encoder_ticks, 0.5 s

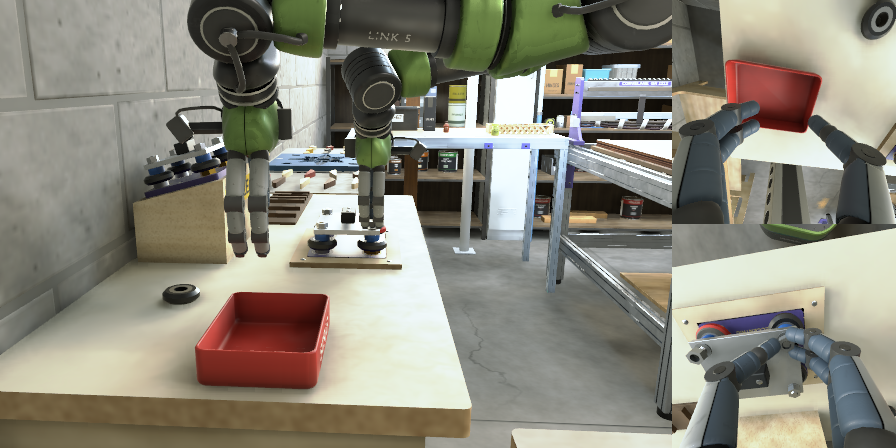R joints -33 27 52 -38 -93 -69, 547 6 69, 0 0 -100, -26 96 0, 6, tips 0 -12 144, 12 10 145, -12 12 146. L joints 25 18 76 40 -96 90, 558 368 131, 0 0 -100, 37 -93 0, 54, tips 0 36 145, 12 -35 146, -12 -35 146. Torso joints 829. Base. Camera 247 897 291, 37 -90 -24, -93 -38 0
1669,2357,2641,1621,990,1259,6,0,-12,144,12,10,145,-12,12,146,2334,2255,2917,2505,960,3077,54,0,36,145,12,-35,146,-12,-35,146,829,0,0,2048

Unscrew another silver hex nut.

1698,2199,2877,1729,1413,533,0,0,0,138,12,2,141,-12,3,142,2335,2255,2916,2505,961,3076,54,0,36,145,12,-34,147,-12,-34,147,829,0,0,2048
